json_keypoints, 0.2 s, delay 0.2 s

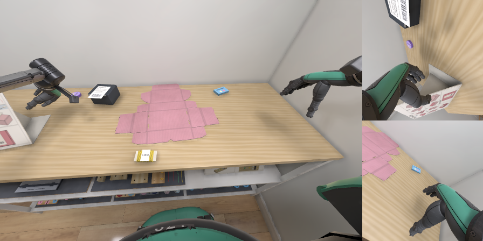R 387 -463 220, 0 0 -100, 100 0 0, 96, tips 15 -12 123, 21 106 124, 4 106 125, -13 107 122, -28 104 102. L 587 524 147, -31 84 -45, -88 -8 46, 47, tips 15 -15 125, 21 -77 125, 4 -78 125, -13 -78 122, -27 -81 109. Base. Head -8 43. Camera 118 -12 486, 66 -11 -74, -14 -99 1
{"right": {"points": [386.5, -462.9, 339.5, 328.9, -462.9, 219.4, 444.9, -462.9, 219.7], "thumb": [15.0, -12.0, 123.1], "index": [21.1, 105.6, 124.2], "middle": [4.0, 106.3, 125.3], "ring": [-12.5, 106.7, 121.6], "little": [-28.1, 104.4, 102.2]}, "left": {"points": [623.9, 423.0, 200.7, 557.4, 521.1, 162.2, 616.8, 526.2, 131.3], "thumb": [15.2, -15.4, 124.6], "index": [20.7, -77.4, 125.3], "middle": [4.1, -77.7, 124.9], "ring": [-12.8, -78.4, 121.7], "little": [-27.4, -80.6, 108.8]}, "base": [0.0, 0.0, 0.000], "head": [-0.145, 0.754]}

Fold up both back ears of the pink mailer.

{"right": {"points": [400.5, -455.0, 334.2, 343.4, -458.5, 213.8, 459.2, -451.5, 214.6]}, "left": {"points": [624.2, 422.7, 200.8, 557.6, 520.8, 162.3, 617.1, 526.0, 131.4], "thumb": [15.3, -15.2, 124.6], "index": [20.7, -77.5, 125.3], "middle": [4.1, -77.8, 124.8], "ring": [-12.8, -77.8, 121.7]}, "base": [0.0, -0.2, 0.000], "head": [-0.144, 0.753]}
